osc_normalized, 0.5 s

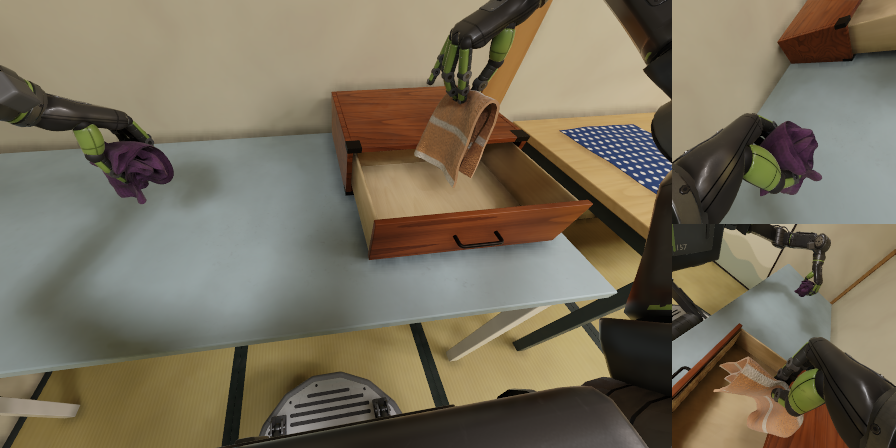R 510 -290 296, -1 0 -100, 0 100 0, 4, tips 15 27 124, 21 46 124, 4 47 126, -12 47 122, -27 88 110. L 512 302 201, 0 0 -100, -86 51 0, 37, tips 20 -20 125, 21 -72 125, 4 -72 125, -13 -72 122, -27 -74 109. Base. Head -8 49. Camera 99 -10 465, 65 -9 -76, -14 -99 0

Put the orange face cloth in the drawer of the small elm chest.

[0.000, 0.000, 0.000, 0.000, 0.000, 0.000, 1.00, 0.000, 0.000, 0.000, 0.000, 0.000, 0.000, 0.000, 0.000, 0.000, 0.000, 0.000, 0.000, 0.000, 0.000, 0.000, 0.000, 0.000, 0.000, 0.000, 0.000, 0.000, 0.28, 0.000, 0.000, 0.000, 0.000, 0.000, 0.000, 0.000, 0.000, 0.000, 0.000, 0.000, 0.000, 0.000, 0.000, 0.000, -0.009, -0.119, 0.000, 0.000, 0.000]
